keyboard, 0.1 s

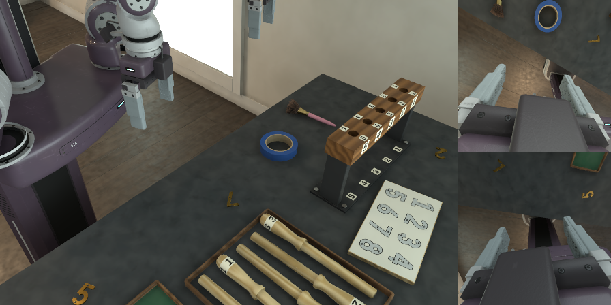R -149 452 655, 0 100 0, -40 0 -92, 94. L 84 437 1002, 0 100 0, -40 0 -92, 94. Base. Camera 797, 0 66 75, 100 0 0

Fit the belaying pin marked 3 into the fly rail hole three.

B 20 20 0.0
